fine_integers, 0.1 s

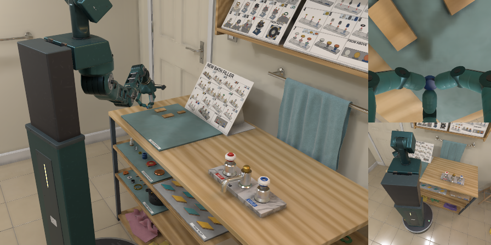R 606 328 51, 0 0 -100, -98 -22 0, 14, tips 0 -15 136, 14 8 137, -13 7 137. Base. Camera -702 -1206 899, 65 63 -42, 70 -72 1
60619,32793,5077,-24517,19622,-29,1392,0,-1488,13619,1390,802,13697,-1287,743,13706,0,0,0

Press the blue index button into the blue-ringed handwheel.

60476,31789,10017,-24398,19784,-30,0,0,-639,12968,39,52,12609,62,-6,12581,0,0,3
